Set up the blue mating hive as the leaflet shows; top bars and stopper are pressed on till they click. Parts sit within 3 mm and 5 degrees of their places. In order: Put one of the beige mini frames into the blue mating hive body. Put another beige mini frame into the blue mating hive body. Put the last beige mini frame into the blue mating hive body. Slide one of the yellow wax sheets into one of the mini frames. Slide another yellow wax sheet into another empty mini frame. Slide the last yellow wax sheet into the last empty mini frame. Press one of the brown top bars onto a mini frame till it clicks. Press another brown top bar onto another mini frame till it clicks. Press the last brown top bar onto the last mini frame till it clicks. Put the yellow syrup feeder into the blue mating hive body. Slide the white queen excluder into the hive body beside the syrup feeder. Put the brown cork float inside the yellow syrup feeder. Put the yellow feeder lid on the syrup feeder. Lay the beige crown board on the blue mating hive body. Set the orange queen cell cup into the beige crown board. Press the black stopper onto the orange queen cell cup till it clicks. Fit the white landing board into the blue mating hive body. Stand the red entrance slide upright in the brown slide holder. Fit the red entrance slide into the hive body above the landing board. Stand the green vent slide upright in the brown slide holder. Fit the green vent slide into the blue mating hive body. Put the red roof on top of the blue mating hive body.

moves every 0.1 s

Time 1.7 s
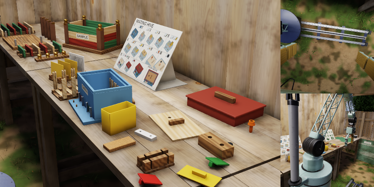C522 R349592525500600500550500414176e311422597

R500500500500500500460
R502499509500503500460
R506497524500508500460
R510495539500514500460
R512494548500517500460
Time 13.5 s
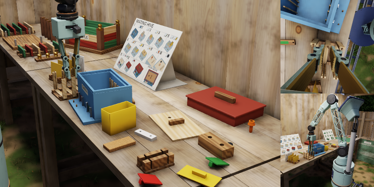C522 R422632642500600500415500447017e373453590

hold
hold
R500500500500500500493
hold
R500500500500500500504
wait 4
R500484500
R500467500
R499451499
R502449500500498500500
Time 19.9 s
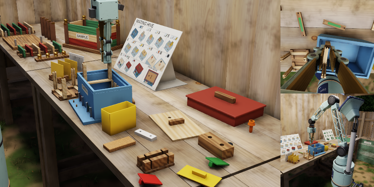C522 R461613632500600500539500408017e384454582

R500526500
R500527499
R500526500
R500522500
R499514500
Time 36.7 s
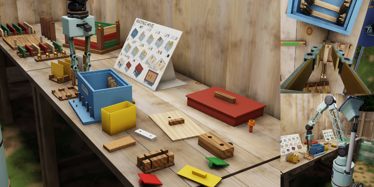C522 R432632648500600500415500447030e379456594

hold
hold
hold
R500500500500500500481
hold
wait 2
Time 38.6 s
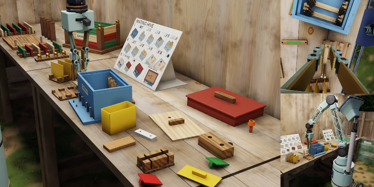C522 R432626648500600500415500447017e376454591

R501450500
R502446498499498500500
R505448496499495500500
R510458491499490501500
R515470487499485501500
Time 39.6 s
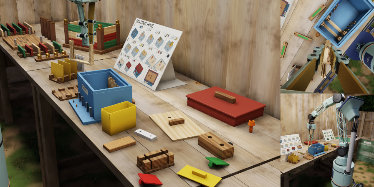C522 R444595637499600501447501415017e365449574

R517501484499481499500
R517501484499482499500
R518501485499482499500
R518501485499481499500
R517501485499481499500
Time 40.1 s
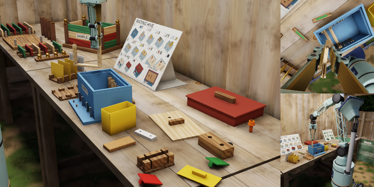C522 R453595629499600501479501402017e369449573

R517501485499482499500
R517501484499482499500
R517500484499482499500
R517500484500481499500
R517501485500481499500
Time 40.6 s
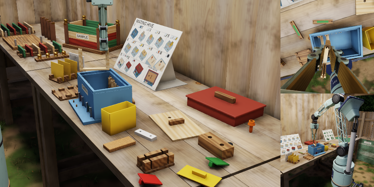C522 R461596621499600501509501400017e373450572

R517501485499482499500
R517502486499483499500
R515503487499484499500
R510510491499489499500
R505514495499494499500
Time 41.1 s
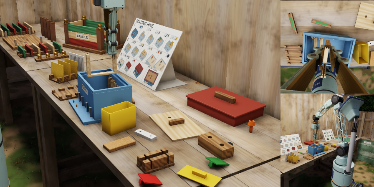C522 R469599614499600501538501408017e378451571

R502512499
hold
hold
hold
R500500500
R500502500
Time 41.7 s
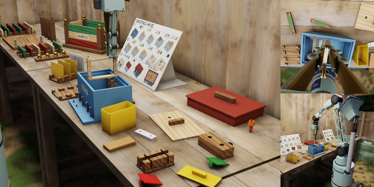C522 R469601614500600500539500408017e379452572

R500505500501500501500
R500506500
R501506500
R500505500
R500506500
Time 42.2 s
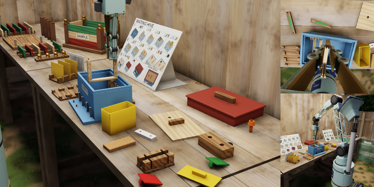C522 R469603614499600501539501408017e381452573

R499506500
R500506500
R500505499
R500505500
R500506500
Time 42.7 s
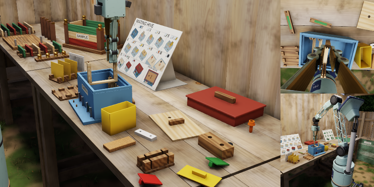C522 R469606614499600501539501408017e383453573

R500506500
R500506500
R500505500
R500506500
R500506500
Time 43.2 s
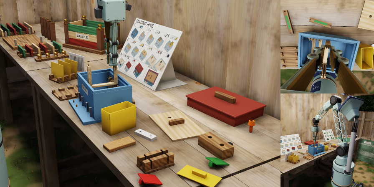C522 R469609614499600501539501408017e384453574

R500506500
R500505500
hold
hold
hold
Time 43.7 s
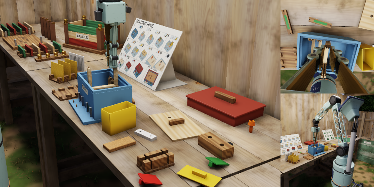C522 R469612614499600501539501408017e386454575

hold
R500511500
R500521500
R501530500
R500530500
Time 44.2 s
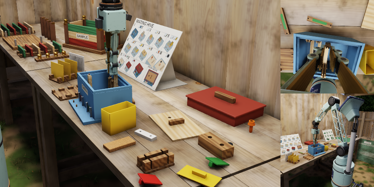C522 R469619614499600501539501408017e390456577

R500529500500500499500
R500526500
R500517500
R500510500500500499510
R499503500500500500507
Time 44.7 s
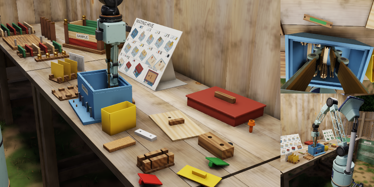C522 R469631614500600500539500408017e397459580

hold
hold
hold
hold
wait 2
R500485500
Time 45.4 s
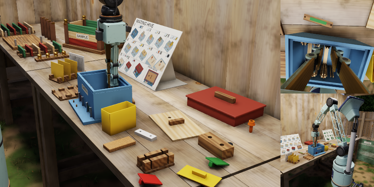C522 R469631614500600500539501408024e397459580

R498470502500501500492
R489464511500504500500
R480471522500508500500
R471485532499512500500
R466497537499515500500
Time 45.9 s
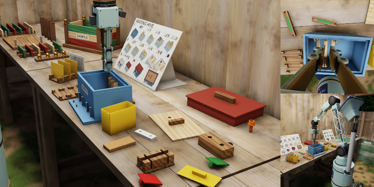C522 R464617620501600500532500405016e384454579

R465506541499516501500
R463506540500516502500
R463506540501516502500
R463507540501516502500
R463507541501516502500
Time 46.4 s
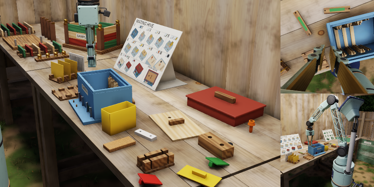C522 R443619643501600497500497400016e378454588

R464507541501516502500
R464506540501516502500
R463506540501516502500
R463506540501516502500
R463507540501516502500
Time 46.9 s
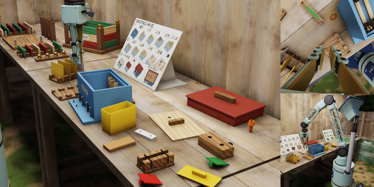C522 R425622664500600495472496404016e373456600

R463507540501516502500
R464507541501516502500
R463506541501516502500
R464506540501516502500
R464506539501515502500
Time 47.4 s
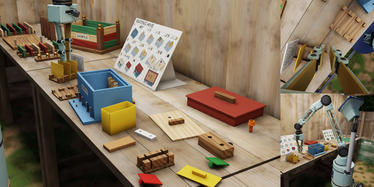C522 R406625685499600494445495416016e369460613

R466506536501514502500
R472506530501512501500
R480504522501509501500
R490502512502505502500
hold
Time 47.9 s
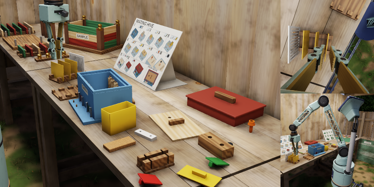C522 R394627698498600494431494428016e365463622

R500500500
hold
hold
hold
R499509500
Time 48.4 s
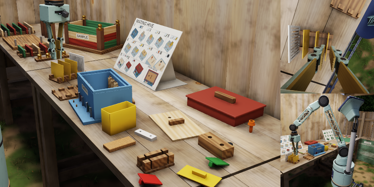C522 R394627699496600496431494428016e365463621

R499518499
R500521500
R500516500
R500510500
R500506500
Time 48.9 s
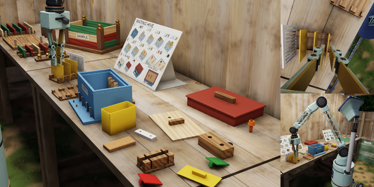C522 R394635698496600495431494428016e367466626

hold
hold
hold
R500500500500500499484
R500500500
hold
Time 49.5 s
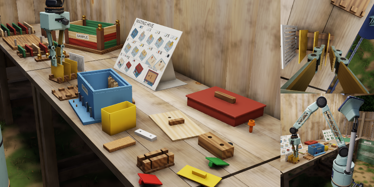C522 R394636698497600496431495428014e367466627

hold
hold
hold
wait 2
R500485500
R502472498500498500500
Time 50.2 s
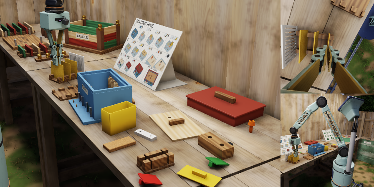C522 R394634698497600496431495428002e366465625

R511466486501493500500
R522473474501488500500
R529478465500484501500
R532481462500482500500
R533484461499482499500
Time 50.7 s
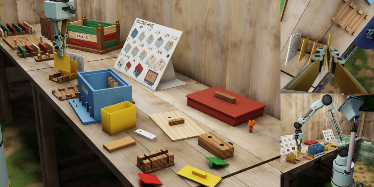C522 R403621687497600498446497416002e367457608

R532483460499482498500
R532484462499482498500
R532483462499482498500
R532483461498482498500
R532483461498482498500
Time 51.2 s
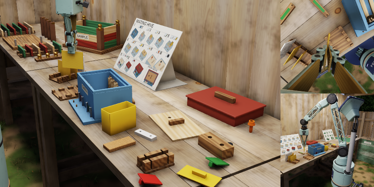C522 R421611665498600499479499402002e367453592

R533484461499482499500
R533484461499482499500
R533484461499482498500
R532483461498482498500
R532483461498481498500
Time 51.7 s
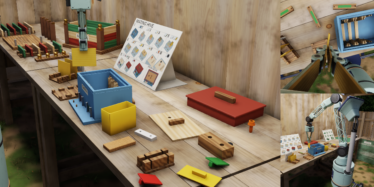C522 R436603647499600501509501400002e367450579

R532485461499482498500
R530493463499483498500
R527502468498485498500
R518513481498491498500
R508518492498496498500
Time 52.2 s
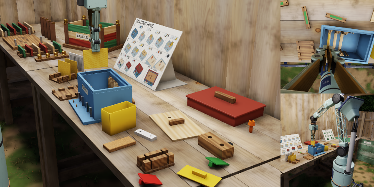C522 R451601628499600502538502408002e370450573

R501514499
hold
hold
R501500500
hold
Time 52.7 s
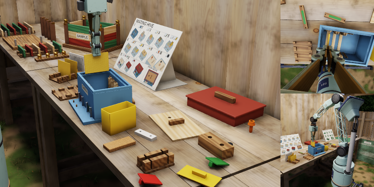C522 R452604628501600500540500408002e371450575

hold
R500501500
R500503500
R500505500
R501506500
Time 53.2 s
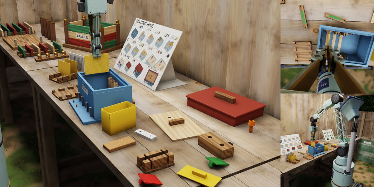C522 R452605628501600500540500408002e372450575

R501506500
R500506500
R499505500
R499505500
R500506500
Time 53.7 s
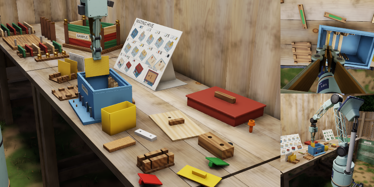C522 R452608628501600500539500408002e373451576

R500506500
R500506499
R500506499
R500506500
R500505501
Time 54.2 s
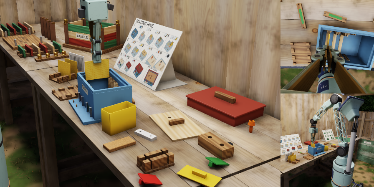C522 R452611627501600500540500408002e375451577

R500505500
R500506500
R500505500
hold
hold
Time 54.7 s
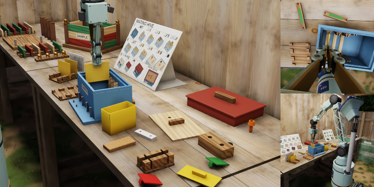C522 R452614628501600500539500408002e377452578

hold
R500510500
R500520500
R501529500
R500530499
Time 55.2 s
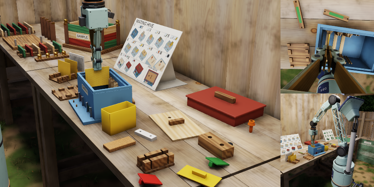C522 R452619628501600500539500408002e381454581

R500529500
R499525500
R500516500
R500509500500501499510
hold
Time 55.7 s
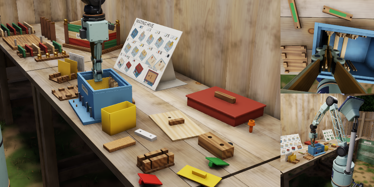C522 R452632628501600500539500408002e388456586

R500501500
hold
hold
R500500500500500500492
hold
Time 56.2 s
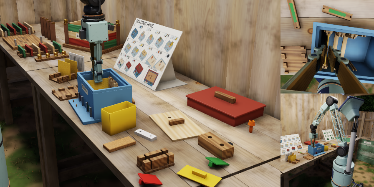C522 R452632627502600500539500408015e388456586

hold
R500500501
hold
hold
R500485500
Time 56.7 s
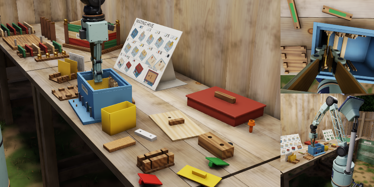C522 R452632627501600500539500408006e388456586

R499470501500500500510
R494459507500503500500
R490461516500507501500
R482473528499512501500
R476488538499515501500
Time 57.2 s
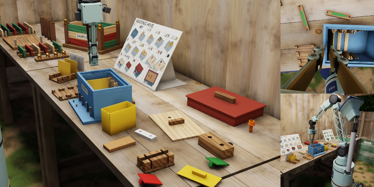C522 R447615635502600500527499404016e376452581

R472502544499517501500
R471506543500518501500
R471509543501519501500
R471509544501519502500
R471509544501518502500
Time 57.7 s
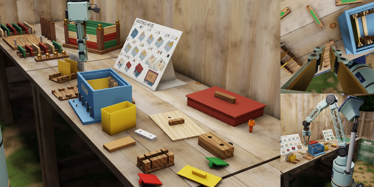C522 R432618658502600497494497400016e374454593

R471509543501518502500
R471509543501518502500
R471509543501518502500
R471509544502518502500
R471509543502518502500
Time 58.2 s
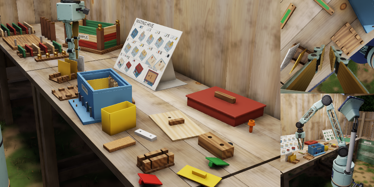C522 R418622680500600496463496407016e372458607

R471509543501518502500
R471509544501518501500
R472508542501518501500
R474508539501517501500
R479507532502514502500
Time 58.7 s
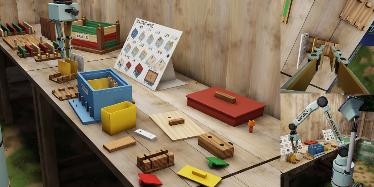C522 R404626701498600495436495423016e370464623

R484505524502510502500
R491503512
R497502506502502501500
hold
hold
